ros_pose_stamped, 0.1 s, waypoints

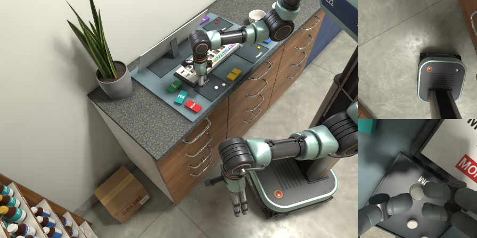R 458 -282 53, -2 -5 -100, -36 -93 6, 9, tips 0 -13 129, 12 14 131, -12 11 130. L 522 243 124, 0 0 -100, 0 -100 0, 126, tips 0 75 145, 12 -74 147, -12 -74 147. Base. Camera 651 485 918, -4 -57 -82, -96 25 -13
right_pose: {position: {x: 0.4579, y: -0.2818, z: 0.0530}, orientation: {x: 0.983, y: -0.181, z: -0.003, w: 0.028}}
right_gripper: {position: 0.0088}
right_thumb: {thumb_x: 0.0000, thumb_y: -0.0134, thumb_z: 0.1292}
right_index: {index_x: 0.0115, index_y: 0.0136, index_z: 0.1307}
right_middle: {middle_x: -0.0115, middle_y: 0.0114, middle_z: 0.1295}
left_pose: {position: {x: 0.5223, y: 0.2428, z: 0.1240}, orientation: {x: 1.000, y: 0.000, z: -0.001, w: 0.000}}
left_gripper: {position: 0.1261}
left_thumb: {thumb_x: 0.0000, thumb_y: 0.0751, thumb_z: 0.1454}
left_index: {index_x: 0.0115, index_y: -0.0741, index_z: 0.1465}
left_middle: {middle_x: -0.0115, middle_y: -0.0741, middle_z: 0.1465}
base: {forward: 0.0000, left: 0.0000, turn_left: 0.000}

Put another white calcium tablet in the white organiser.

right_pose: {position: {x: 0.4369, y: -0.3579, z: 0.0572}, orientation: {x: 0.982, y: -0.185, z: -0.004, w: 0.022}}
right_gripper: {position: 0.0066}
right_thumb: {thumb_x: 0.0000, thumb_y: -0.0115, thumb_z: 0.1281}
right_index: {index_x: 0.0115, index_y: 0.0111, index_z: 0.1298}
right_middle: {middle_x: -0.0115, middle_y: 0.0123, middle_z: 0.1303}
left_pose: {position: {x: 0.5224, y: 0.2427, z: 0.1239}, orientation: {x: 1.000, y: 0.000, z: -0.001, w: -0.001}}
base: {forward: 0.0001, left: 0.0000, turn_left: 0.000}
